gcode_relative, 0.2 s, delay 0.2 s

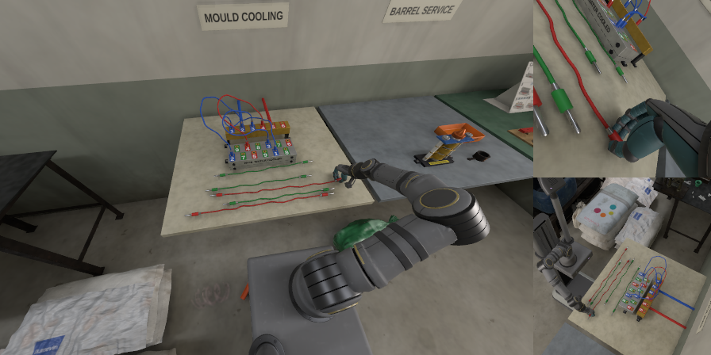R 476 -266 12, 6 -8 -99, 97 26 3, 11, tips 12 25 104, 20 49 105, 5 48 105. Base. Head -9 52. Camera 10 148 675, 62 -9 -78, -15 -99 0

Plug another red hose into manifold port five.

G91 G1 X0.1 Y0.0 Z3.4 A0.0 B0.0 C0.0 S0.0
M100 (thumb) 2.2 12.9 -6.0
M100 (index) -1.3 -6.3 -2.5
M100 (middle) -0.9 -5.7 -3.6
